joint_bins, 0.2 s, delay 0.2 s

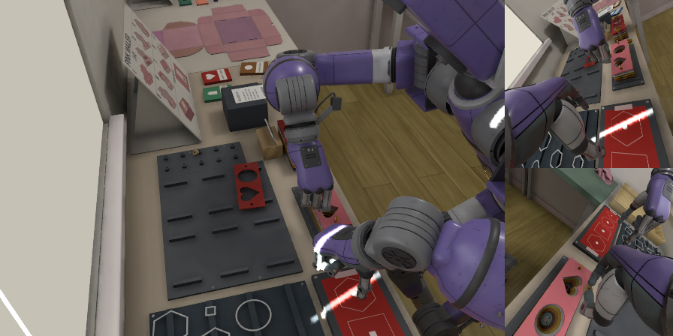R joints 119 28 -68 110 95 -80 -11, 443 25 67, 1 -13 -99, -2 99 -13, 3, tips 17 34 106, 18 59 108, 6 44 69, -10 41 62. L joints 142 76 -91 116 114 -67 -25, 466 230 97, 0 0 -100, -45 89 0, 45, tips 15 -6 125, 15 -88 126, 6 -43 74, -10 -40 66. Torso joints 246. Base. Camera 666 669 717, -12 -77 -63, -98 21 -7

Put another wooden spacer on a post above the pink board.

129 122 127 126 128 127 126 2 128 128 128 128 128 128 128 128 128 128 128 128 128 128 128 128 128 128 128 120 128 128 128 128 128 128 128 128 128 128 128 128 128 128 128 128
